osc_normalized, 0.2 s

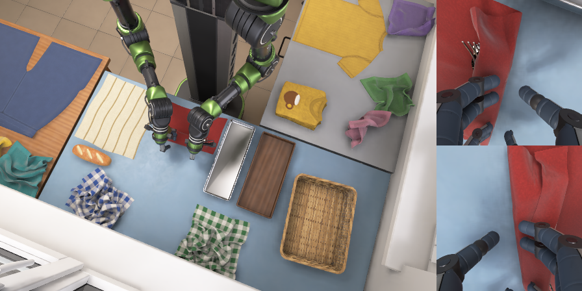R 368 2 38, 0 14 -99, -100 0 0, 24, tips 0 -21 145, 12 20 147, -12 20 147. L 357 114 50, 0 -14 -99, 98 20 -3, 24, tips 0 21 146, 12 -20 147, -12 -20 146. Base. Camera 583 305 1268, -22 -8 -97, -36 93 1

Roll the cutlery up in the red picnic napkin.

[0.000, 0.000, -0.007, 0.000, 0.000, 0.000, 0.62, 0.000, 0.000, 0.000, 0.000, 0.000, 0.000, 0.000, 0.000, 0.000, 0.000, 0.000, -0.007, 0.000, 0.000, 0.000, 0.63, 0.000, 0.000, 0.000, 0.000, 0.000, 0.000, 0.000, 0.000, 0.000, 0.000, 0.000, 0.000]
